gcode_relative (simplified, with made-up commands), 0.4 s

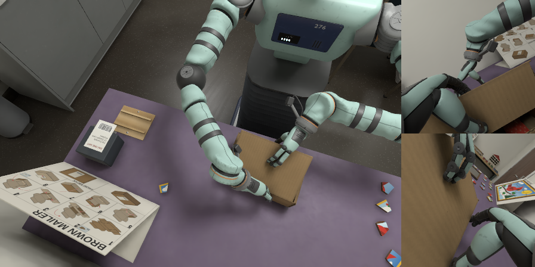R 590 -4 73, -5 0 -100, 13 99 0, 81, tips 12 -10 103, 17 90 104, 3 90 105. L 470 18 127, 29 -43 -86, -94 2 -33, 61, tips 13 -3 105, 18 -74 105, 4 -78 105. Base. Camera 768 -76 850, -36 -19 -91, -34 94 -6

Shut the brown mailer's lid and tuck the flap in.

T1 G91 G1 X-0.1 Y0.4 Z0.1
T1 M100 (index) 0.8 -1.0 -0.2
T2 G91 G1 X-14.5 Y-11.1 Z-16.7 A-0.2 B7.1 C0.0 S44.8
T2 M100 (thumb) -0.1 0.9 -0.1
